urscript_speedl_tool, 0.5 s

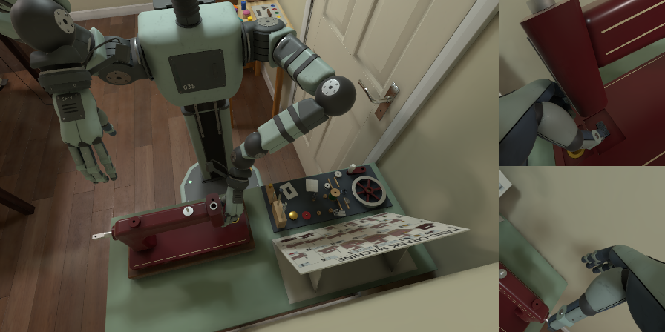R -247 371 261, 0 100 0, 24 0 -97, 81, tips 13 -10 103, 18 89 104, 3 90 105, -11 90 102. L -86 747 285, -46 88 -14, -24 2 97, 24, tips 13 -14 104, 13 -65 106, 5 -37 63, -8 -34 56. Base. Camera 849, 0 85 53, 100 0 0

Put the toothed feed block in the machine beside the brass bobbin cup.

speedl(in_tool([0.001, 0.000, 0.000, 0.00, 0.00, 0.00]), a=5) # right
rq_move(0) # right
set_thumb([0.000, 0.000, 0.000]) # right
set_index([0.000, 0.000, 0.000]) # right
set_middle([0.000, 0.000, 0.000]) # right
set_ring([0.000, 0.000, 0.000]) # right
speedl(in_tool([0.033, -0.002, -0.128, 0.00, 0.00, 0.00]), a=5) # left
rq_move(178) # left
set_thumb([0.000, 0.000, 0.000]) # left
set_index([0.000, 0.000, 0.000]) # left
set_middle([0.000, 0.000, 0.000]) # left
set_ring([0.000, 0.000, 0.000]) # left
set_base([0.000, 0.000, 0.000])
